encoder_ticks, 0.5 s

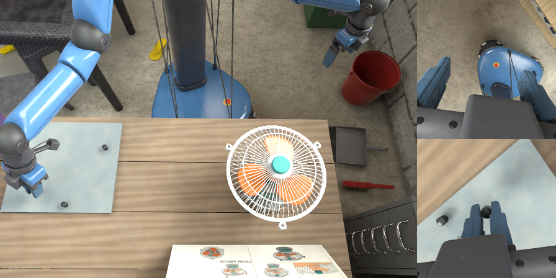R joints 48 26 69 -1 -74 2, 471 -651 59, 22 -26 -94, -76 -65 0, 14. L joints 25 0 115 0 -114 -12, 388 360 102, 0 0 -100, 23 -97 0, 94. Torso joints 778. Base. Camera 826 -278 918, -35 15 -92, 36 93 2
2593,2338,2833,2040,1201,2069,14,2333,2044,3352,2048,749,1917,94,778,0,0,2048

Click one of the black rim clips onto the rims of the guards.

2547,2284,2945,2034,1143,2086,0,2335,2044,3351,2048,749,1916,94,778,0,0,2048
